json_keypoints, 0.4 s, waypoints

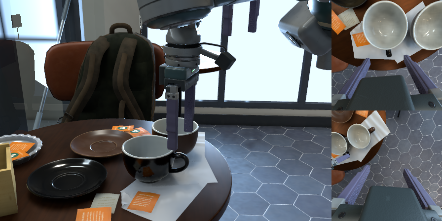R 293 38 990, 0 0 -100, 0 -100 0, 80. L 248 262 812, 0 1 -100, 44 -90 -1, 80. Camera -203 704 1089, 70 -63 -34, -67 -75 0
{"right": {"points": [292.8, 37.9, 1110.2, 292.8, 87.8, 990.2, 292.8, -12.2, 990.2]}, "left": {"points": [248.0, 261.1, 932.0, 269.6, 217.1, 811.6, 225.7, 306.9, 812.4]}}

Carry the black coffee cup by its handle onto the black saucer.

{"right": {"points": [292.8, 37.9, 1110.2, 292.8, 87.9, 990.2, 292.8, -12.1, 990.2]}, "left": {"points": [245.9, 257.3, 926.5, 269.6, 212.9, 806.6, 223.5, 301.6, 806.4]}}
